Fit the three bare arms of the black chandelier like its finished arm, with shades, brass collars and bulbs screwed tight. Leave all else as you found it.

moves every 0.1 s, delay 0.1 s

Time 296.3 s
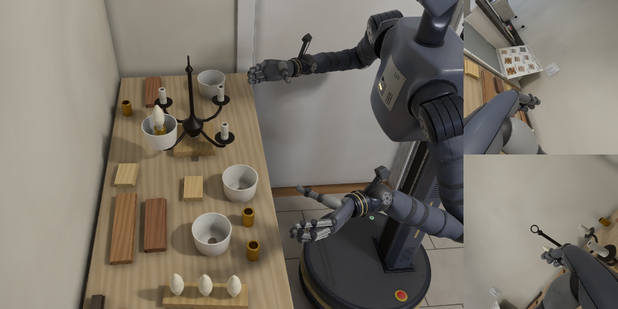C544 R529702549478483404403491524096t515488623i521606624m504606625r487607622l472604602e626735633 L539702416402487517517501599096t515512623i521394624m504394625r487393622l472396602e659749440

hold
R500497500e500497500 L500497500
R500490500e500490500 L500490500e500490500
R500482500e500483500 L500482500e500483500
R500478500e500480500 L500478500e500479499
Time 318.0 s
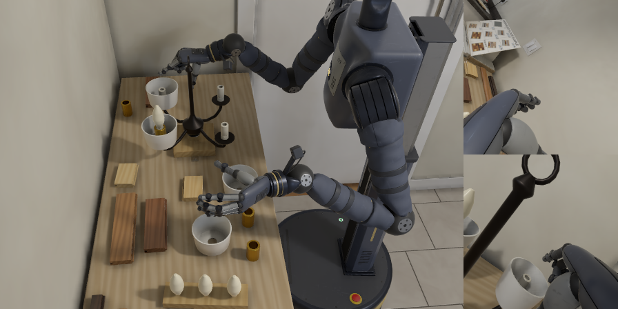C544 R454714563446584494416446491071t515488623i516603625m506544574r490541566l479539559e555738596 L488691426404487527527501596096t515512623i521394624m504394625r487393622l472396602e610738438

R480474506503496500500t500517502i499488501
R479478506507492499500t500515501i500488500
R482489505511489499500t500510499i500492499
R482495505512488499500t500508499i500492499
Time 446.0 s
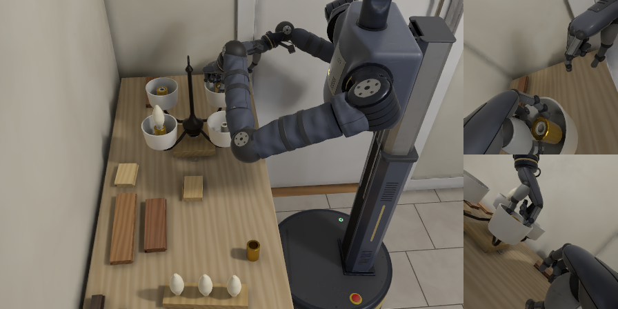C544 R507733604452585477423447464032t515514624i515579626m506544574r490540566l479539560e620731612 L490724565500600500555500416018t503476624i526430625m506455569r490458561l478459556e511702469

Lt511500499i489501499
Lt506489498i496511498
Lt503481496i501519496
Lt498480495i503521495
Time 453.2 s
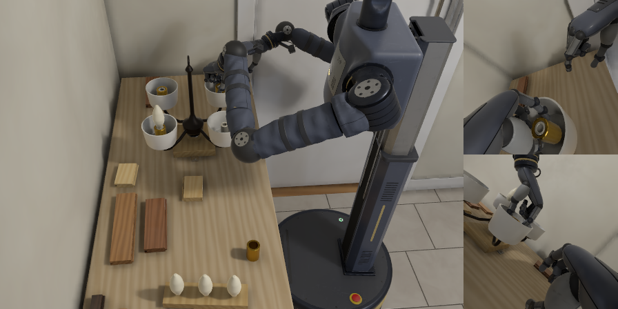C544 R507733604452585477423447464032t515514624i515579626m506544574r490540566l479539560e620731612 L490724565500600500555500416006t497468624i530439625m506455569r490458561l478459556e511702469

Lt496502500i505498500
L499501500t498503500i503497500
Lt504506500i497494500
Lt512509500i489491500
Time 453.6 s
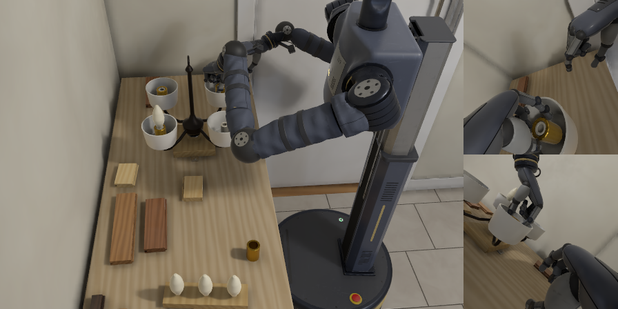C544 R506733604452585477423447464032t515514624i515579626m506544574r490540566l479539560e620731612 L490725565500600500555501416011t495471624i533435625m506455569r490458561l478459556e511702469

Lt517509500i484492500
Lt515505500i486496500
Lt509496499i492505499
Lt504485497i498515497
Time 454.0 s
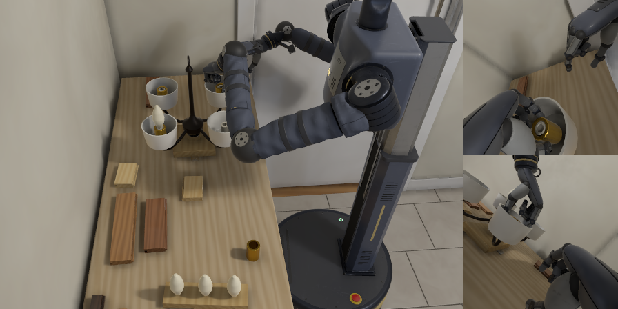C544 R507733604452585477423447464032t515514624i515579626m506544574r490540566l479539560e620731612 L490725565500600500555500416021t513478624i516429625m506455569r490458561l478459556e511702469

Lt503479495i502520495
Lt498480495i503521494
Lt498480495i504520494
Lt497479495i504520494
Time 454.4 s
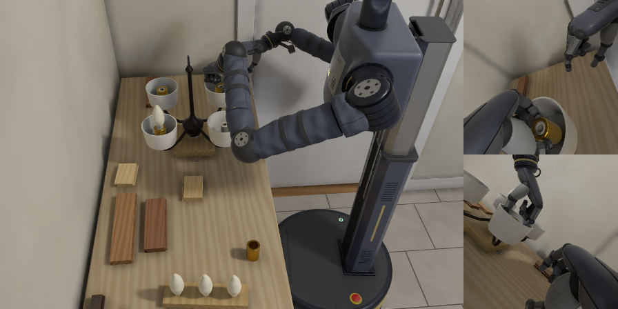C544 R507733604452585477423447464032t515514624i515579626m506544574r490540566l479539560e620731612 L490725565500600500555500416018t512476624i516431625m506455569r490458561l478459556e511702469

Lt498478495i504521494
Lt499477495i504521493
Lt500476495i503522493
Lt501475496i502522494
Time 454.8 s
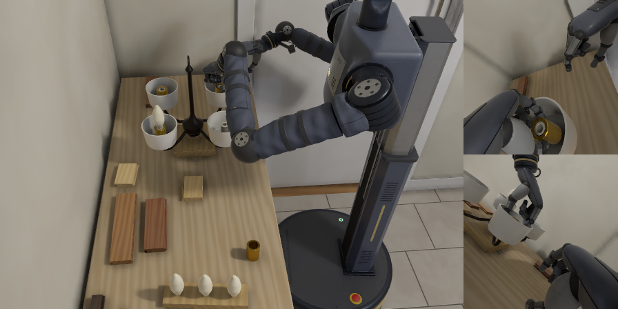C544 R507733604452585477423447464032t515514624i515579626m506544574r490540566l479539560e620731612 L490725565500600500555500416014t504474624i524433625m506455569r490458561l478459556e511702469

Li499522493
Lt506477497i497521494
Lt498498500i503502500
Lt496501500i504499500
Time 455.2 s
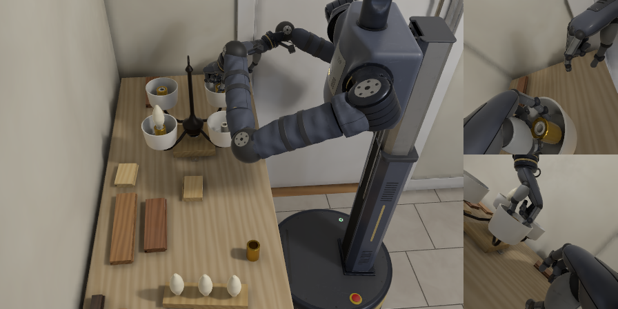C544 R507733604452585477423447464032t515514624i515579626m506544574r490540566l479539560e620731612 L490724565500600500555500416006t497468624i531439625m506455569r490458561l478459556e511702469

Lt497502500i504498499
Lt501505500i500495499
Lt509508500i492492500
Lt516510500i485491500
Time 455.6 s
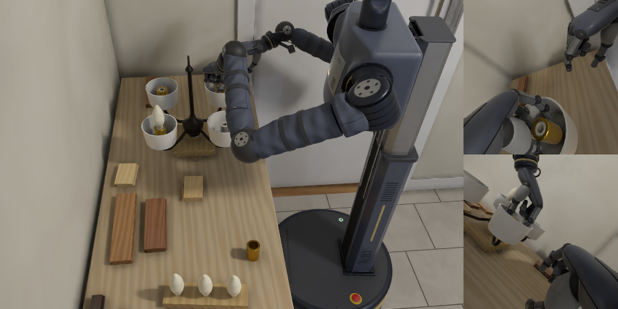C544 R507733604452585477423447464032t515514624i515579626m506544574r490540566l479539560e620731612 L490725565500600500555500416014t497473624i531433625m506455569r490458561l478459556e511702469

Lt517507500i484494500
Lt511500500i489501500
Lt505489498i496511498
Lt503480496i501519496
